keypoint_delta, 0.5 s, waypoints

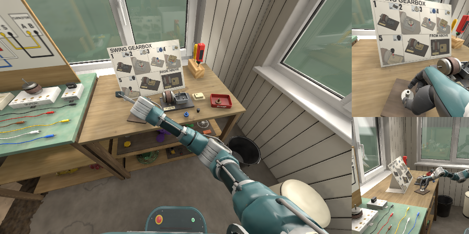R -203 481 454, -49 85 17, 29 -2 96, 13, tips 15 27 124, 15 67 126, 7 43 74, -10 40 66, -21 40 59. Base. Camera 1272, 0 76 65, 100 0 0

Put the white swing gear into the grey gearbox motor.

R500500500502500506498500494t500504501i501494500m500500500l500500498 B500500500
